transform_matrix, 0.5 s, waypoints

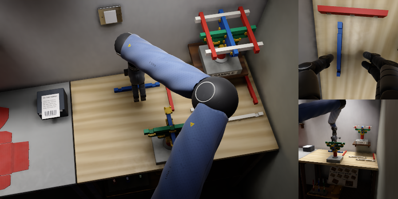R 852 1 71, 1 0 -100, -89 -46 -1, 84, tips 0 -54 177, 15 52 178, -15 52 178. Base. Camera 169 -286 1343, 44 15 -88, 30 -95 -1
matrix: 0.458 -0.889 0.011 0.852 -0.889 -0.458 0.004 0.001 0.001 -0.011 -1.000 0.071; gripper: 0.084; thumb: 0.000 -0.054 0.177; index: 0.015 0.052 0.178; middle: -0.015 0.052 0.178
base: 0.000 0.000 0.000

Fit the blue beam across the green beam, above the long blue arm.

matrix: 0.455 -0.891 -0.010 0.864 -0.891 -0.454 -0.010 -0.004 0.004 0.013 -1.000 0.070; gripper: 0.059; thumb: 0.000 -0.040 0.177; index: 0.015 0.039 0.178; middle: -0.015 0.039 0.178
